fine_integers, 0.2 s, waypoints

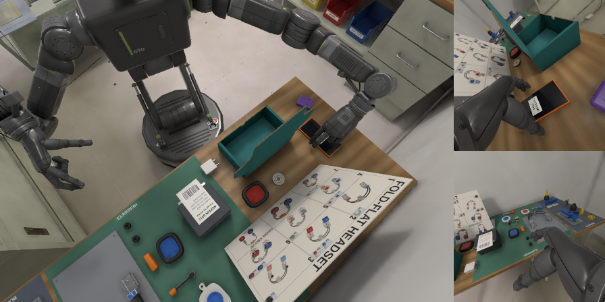R 420 -292 988, 30 64 -71, 91 -42 0, 96, tips 15 -12 123, 24 105 124, 6 106 125, -10 40 66, -22 39 60. L 587 418 835, 0 0 -100, -25 97 0, 93, tips 15 7 124, 24 -101 126, 6 -101 125, -10 -40 66, -21 -39 59. Base. Camera 759 -18 1581, -33 13 -94, 42 91 -2
41992,-29197,98774,-21695,-13839,-8990,9600,1506,-1228,12299,2392,10538,12435,606,10632,12533,-997,4032,6618,-2150,3913,5979,58687,41804,83466,3948,-31165,-26,9348,1503,725,12448,2386,-10114,12555,599,-10132,12526,-1003,-4008,6574,-2099,-3876,5927,0,0,0

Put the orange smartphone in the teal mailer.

42049,-29227,98785,-21659,-13903,-9044,9600,1492,-1200,12307,2312,10564,12424,611,10632,12533,-1005,3951,6681,-2067,3841,6036,58664,41723,81147,3989,-31154,-92,8035,1516,-4,12474,2376,-9339,12573,595,-9268,12523,-1014,-4036,6646,-2144,-3865,5901,8,-8,-1
